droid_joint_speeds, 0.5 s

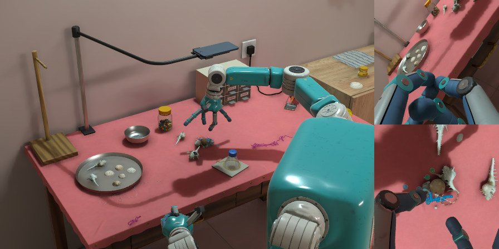R joints 68 72 -58 79 -87 82 -119, 552 -426 89, 11 10 -99, 77 -64 2, 37, tips 0 -25 123, 98 0 107, 0 25 123, -98 0 107. L joints 8 37 -9 134 -112 49 -110, 417 148 120, 54 -81 -24, -83 -56 1, 0, tips 0 6 123, 12 0 124, 0 -6 122, 17 0 79. Torso joints 323. Camera -106 1186 1106, 36 -78 -50, -91 -42 0

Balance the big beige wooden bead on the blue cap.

[-0.10, -0.12, -0.05, -0.09, -0.08, -0.14, -0.01, 0.71, 0.000, 0.000, 0.000, 0.000, 0.000, 0.000, 0.000, 0.000, 0.000, 0.000, 0.000, 0.000, 0.00, 0.00, 0.00, 0.00, 0.00, 0.00, 0.00, 1.00, 0.000, 0.000, 0.000, 0.000, 0.000, 0.000, 0.000, 0.000, 0.000, 0.000, 0.000, 0.000, 0.000]
